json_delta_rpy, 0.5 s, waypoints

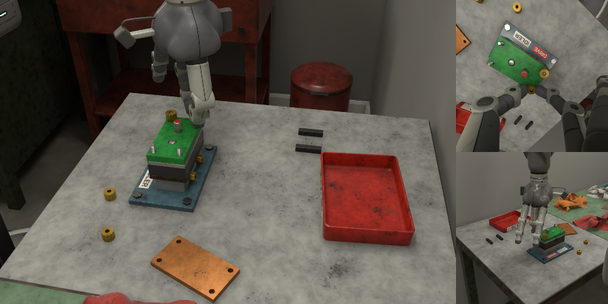R 517 68 105, 0 0 -100, -61 79 0, 11, tips 0 -19 175, 30 117 164, 0 15 177, -30 117 164. Base. Camera 780 -533 512, -26 75 -60, 95 31 -3

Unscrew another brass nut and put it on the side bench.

{"arm": {"position": {"x": 0.0, "y": -0.3, "z": 0.0}, "rotation": {"roll": -0.1, "pitch": 0.0, "yaw": 59.3}, "grip": 0.00, "thumb": {"thumb_x": 0.0, "thumb_y": 7.0, "thumb_z": -2.9}, "index": {"index_x": 0.0, "index_y": -10.5, "index_z": 7.5}, "middle": {"middle_x": 0.0, "middle_y": -11.0, "middle_z": -4.0}, "ring": {"ring_x": 0.0, "ring_y": -10.5, "ring_z": 7.4}}, "base": {"forward": 0.1, "left": 0.0, "turn_left": 0.0}}
